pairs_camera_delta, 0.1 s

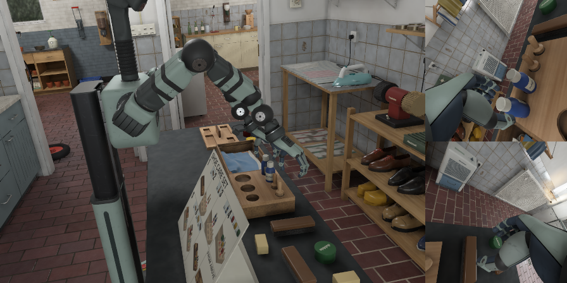R 255 90 1098, 7 92 39, 83 16 -54, 54, tips 13 6 104, 18 73 106, 3 73 106, -11 73 102. L 207 55 1336, 9 91 40, -94 -6 34, 52, tips 13 -7 104, 18 -71 105, 3 -72 106, -11 -72 103. Base. Camera 728, -8 -92 -39

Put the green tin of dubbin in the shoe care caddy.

R: position x=+0 y=+0 z=+0 grip=+1 thumb thumb_x=+0 thumb_y=+0 thumb_z=+0 index index_x=+0 index_y=+0 index_z=+0 middle middle_x=+0 middle_y=+0 middle_z=+0 ring ring_x=+0 ring_y=+0 ring_z=+0 | L: position x=-2 y=-20 z=-8 rotation rx=+0.0 ry=+0.0 rz=+0.1 grip=+1 thumb thumb_x=+0 thumb_y=+0 thumb_z=+0 index index_x=+0 index_y=-1 index_z=+0 middle middle_x=+0 middle_y=+0 middle_z=+0 ring ring_x=+0 ring_y=+0 ring_z=+0 | base forward=+0 left=+0 turn_left=+0.0
